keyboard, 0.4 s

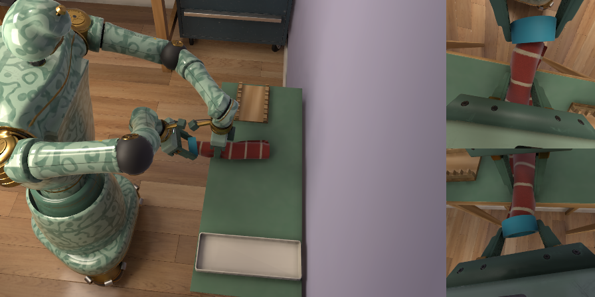R -103 1120 785, 63 77 10, 16 0 -99, 65. L -13 1115 776, -7 100 1, 13 0 99, 41. Base. Camera 1133, 0 82 57, 100 0 0

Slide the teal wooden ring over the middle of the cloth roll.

R> d1 w3 e1 x10 L> x1
